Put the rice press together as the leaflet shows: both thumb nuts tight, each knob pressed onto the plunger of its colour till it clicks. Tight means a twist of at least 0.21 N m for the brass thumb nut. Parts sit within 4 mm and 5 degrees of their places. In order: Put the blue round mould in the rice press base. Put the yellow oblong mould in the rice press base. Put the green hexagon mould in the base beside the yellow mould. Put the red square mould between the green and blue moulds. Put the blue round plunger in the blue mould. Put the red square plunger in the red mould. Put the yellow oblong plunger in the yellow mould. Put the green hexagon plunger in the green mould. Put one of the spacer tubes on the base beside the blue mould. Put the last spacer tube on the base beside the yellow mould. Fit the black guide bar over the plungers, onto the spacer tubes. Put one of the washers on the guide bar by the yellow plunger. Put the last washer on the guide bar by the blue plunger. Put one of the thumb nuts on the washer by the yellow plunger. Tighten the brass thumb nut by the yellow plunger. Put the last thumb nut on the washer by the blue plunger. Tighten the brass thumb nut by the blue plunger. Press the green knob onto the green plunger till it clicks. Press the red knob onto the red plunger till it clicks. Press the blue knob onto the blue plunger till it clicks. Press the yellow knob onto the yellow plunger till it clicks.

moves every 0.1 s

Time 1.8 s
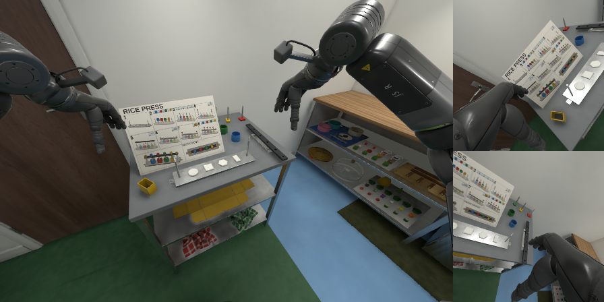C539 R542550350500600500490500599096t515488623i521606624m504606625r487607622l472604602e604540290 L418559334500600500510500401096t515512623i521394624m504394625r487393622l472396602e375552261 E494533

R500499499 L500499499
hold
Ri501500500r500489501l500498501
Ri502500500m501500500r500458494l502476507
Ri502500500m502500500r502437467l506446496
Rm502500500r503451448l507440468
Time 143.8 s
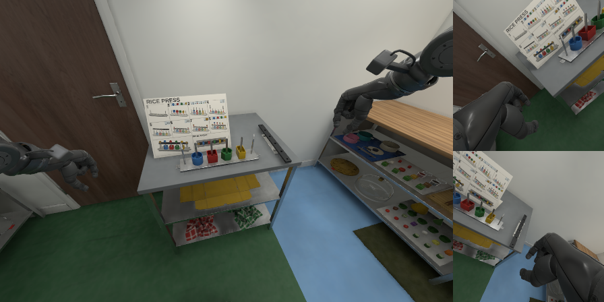C538 R579551340500600501490499599012t514528625i515566626m506543574r490541566l478539560e629535264 L395588320500600500510500401021t515478624i515429625m506457574r490460566l479461560e365561225 E494533

B499566414
B500565414
B500564416
B499564417
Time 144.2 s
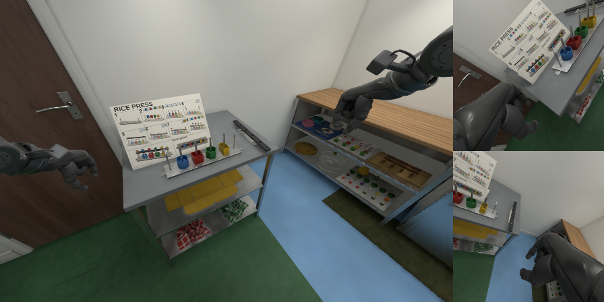C538 R579551340500600501490499599012t514528625i515566626m506543574r490541566l478539560e627535259 L396588320500600500510500401021t515478624i515429625m506457574r490460566l479461560e362561229 E494533

B499562419
B499561420
B499560421
B499558424
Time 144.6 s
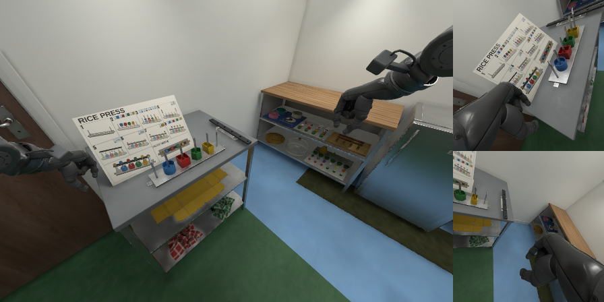C538 R579551340500600501490499599012t514528625i515566626m506543574r490541566l478539560e629535263 L396589320500600500510500401021t515478624i515429625m506457574r490460566l479461560e365561226 E494533

B499557425
B498555428
B498553431
B499550435
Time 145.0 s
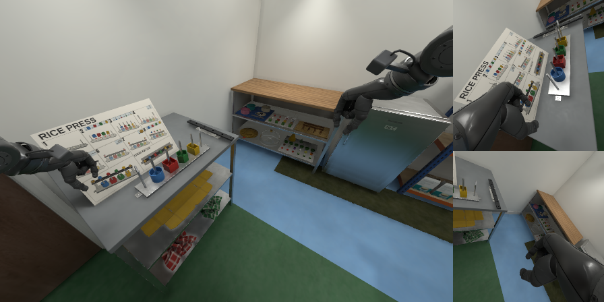C538 R580551340500600501490499599012t514528625i515566626m506543574r490541566l478539560e629535263 L396589320500600500510500401021t515478624i515429625m506457574r490460566l479461560e365561226 E494533

B499547438
B498545440
B498542445
B498540448
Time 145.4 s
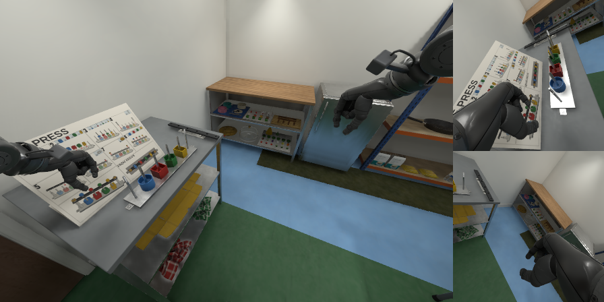C538 R580551339500600501490499599012t514528625i515566626m506543574r490541566l478539560e628535262 L396589320500600500510500401021t515478624i515429625m506457574r490460566l479461560e364561227 E494533

B498537452
B498534455
B499530461
B499527465
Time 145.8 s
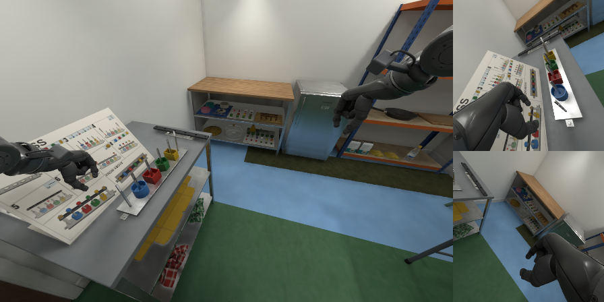C538 R580551339500600501490499599012t514528625i515566626m506543574r490541566l478539560e628535261 L396589320500600500510500401021t515478624i515429625m506457574r490460566l479461560e364561227 E494533

B499524469
B498520473
B498516478
B499513483
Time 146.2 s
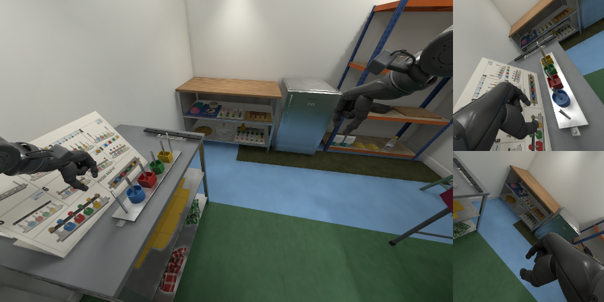C538 R580551339500600501490499599012t514528625i515566626m506543574r490541566l478539560e628535260 L396589320500600500510500401021t515478624i515429625m506457574r490460566l479461560e363561228 E494533

B500510488
B500506493
hold
hold
